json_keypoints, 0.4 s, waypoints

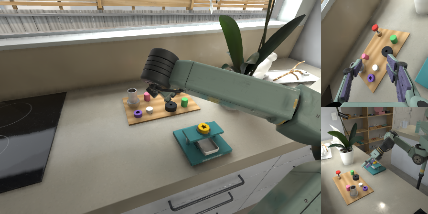R 717 155 156, 73 18 -66, -26 -81 -52, 64. Base. Head 16 37. Camera 240 24 454, 76 22 -61, 27 -96 0
{"arm": {"points": [629.0, 132.9, 235.4, 727.5, 189.4, 178.3, 705.6, 120.8, 134.7]}, "base": [0.0, 0.0, 0.000], "head": [0.278, 0.651]}

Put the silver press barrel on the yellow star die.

{"arm": {"points": [682.5, 207.9, 253.3, 745.6, 273.8, 164.7, 744.3, 192.3, 143.2]}, "base": [0.0, -0.2, 0.000], "head": [0.277, 0.650]}
